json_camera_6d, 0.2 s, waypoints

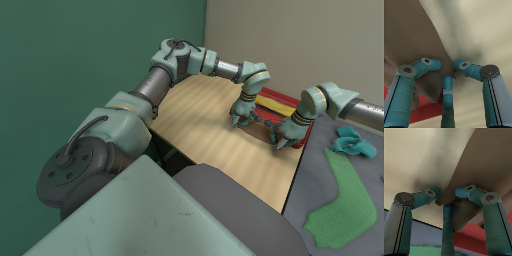R 367 67 549, 1 63 77, 64 -59 48, 28, tips 0 -21 146, 20 11 146, -19 11 147. L 221 -25 625, 1 63 77, -64 60 -48, 26, tips 0 20 147, 19 -11 146, -19 -11 146. Base. Camera 482, 0 -64 -77
{"right": {"position": [0.367, 0.067, 0.549], "rotation": [-0.766, -0.493, 0.412, 0.643, -0.595, 0.483], "gripper": 0.028, "thumb": [0.000, -0.021, 0.146], "index": [0.020, 0.011, 0.146], "middle": [-0.019, 0.011, 0.147]}, "left": {"position": [0.221, -0.025, 0.625], "rotation": [0.766, 0.492, -0.413, -0.642, 0.597, -0.481], "gripper": 0.026, "thumb": [0.000, 0.020, 0.147], "index": [0.019, -0.011, 0.146], "middle": [-0.019, -0.011, 0.146]}, "base": [0.000, 0.000, 0.000]}

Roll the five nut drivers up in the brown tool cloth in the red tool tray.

{"right": {"position": [0.367, 0.069, 0.550], "rotation": [-0.766, -0.493, 0.413, 0.643, -0.593, 0.485], "gripper": 0.021, "thumb": [0.000, -0.017, 0.146], "index": [0.018, 0.011, 0.146], "middle": [-0.016, 0.009, 0.147]}, "left": {"position": [0.221, -0.024, 0.626], "rotation": [0.766, 0.493, -0.413, -0.643, 0.595, -0.482], "gripper": 0.018, "thumb": [0.000, 0.015, 0.147], "index": [0.015, -0.009, 0.146], "middle": [-0.016, -0.010, 0.146]}, "base": [0.000, 0.000, 0.000]}
